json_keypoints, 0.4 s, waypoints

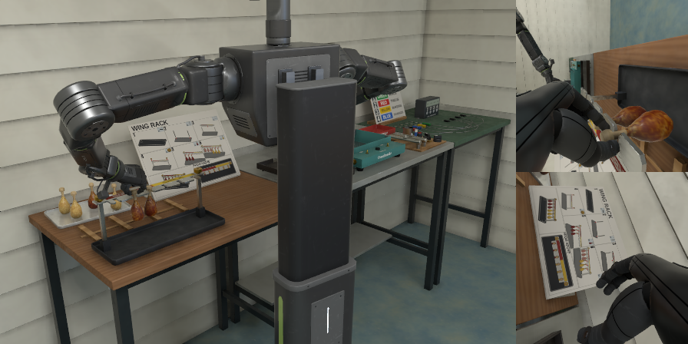R 521 -328 1060, 57 -3 -82, 56 74 37, 50, tips 12 8 105, 20 71 105, 5 70 105, -8 34 55, -18 33 50. L 313 327 1035, 65 -17 -74, 23 97 -2, 7, tips 13 -25 104, 13 -50 105, 6 -38 52, -9 -35 47, -18 -35 43. Base. Camera -999 740 1534, 80 -51 -32, -54 -84 -2
{"right": {"points": [452.4, -324.5, 1158.9, 501.1, -353.6, 1047.5, 540.5, -301.8, 1073.2], "thumb": [12.5, 7.9, 104.7], "index": [19.6, 70.7, 105.3], "middle": [5.3, 70.3, 105.4], "ring": [-8.2, 33.8, 55.4], "little": [-18.2, 32.9, 49.7]}, "left": {"points": [234.8, 347.4, 1124.0, 315.8, 340.4, 1034.7, 309.7, 314.2, 1035.3], "thumb": [13.2, -24.5, 104.2], "index": [13.2, -49.8, 105.0], "middle": [5.7, -38.3, 52.4], "ring": [-8.8, -35.0, 47.4], "little": [-18.2, -35.1, 43.1]}, "base": [0.0, 0.0, 0.000]}

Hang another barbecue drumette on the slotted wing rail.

{"right": {"points": [452.1, -324.3, 1159.0, 500.8, -353.4, 1047.7, 540.2, -301.6, 1073.3], "thumb": [12.4, 7.6, 104.6], "index": [19.6, 70.9, 105.3], "middle": [5.3, 70.4, 105.4], "ring": [-8.2, 34.0, 54.6], "little": [-18.1, 33.0, 49.8]}, "left": {"points": [240.9, 348.4, 1121.7, 321.3, 338.3, 1032.7, 316.8, 318.8, 1033.1], "thumb": [14.6, -38.5, 100.1], "index": [15.1, -37.7, 100.6], "middle": [5.7, -38.3, 52.3], "ring": [-8.5, -34.7, 47.6], "little": [-17.8, -34.7, 43.0]}, "base": [0.2, 0.0, 0.000]}
